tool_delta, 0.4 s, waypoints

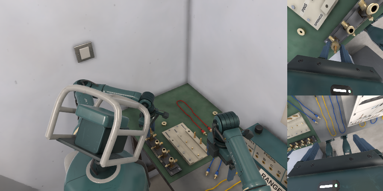R 200 829 594, 0 100 0, 39 0 -92, 110. L -48 1021 944, 1 100 1, -53 1 -85, 33. Base. Camera 1096, -5 64 77, 100 8 0

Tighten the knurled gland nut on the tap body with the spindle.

R500500500 L500500500500499501481
